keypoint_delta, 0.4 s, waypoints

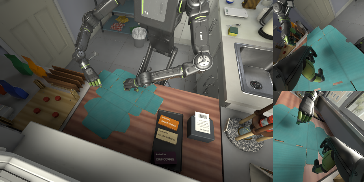R -269 713 525, 11 98 -16, 59 -19 -78, 29, tips 16 16 107, 16 78 108, 6 44 74, -10 40 66, -22 39 60. L -46 745 512, -3 100 1, 89 3 -45, 29, tips 16 -16 107, 16 -77 108, 6 -44 74, -10 -40 66, -21 -39 60. Base. Camera 770, -1 83 55, 100 1 0

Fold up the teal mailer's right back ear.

R493528503502499495498500503t500500500i500500500m500500500r500500501l500501500 L500499500504500498495500502t500500500i500500500m499500500r500500501l500500500 B500500500
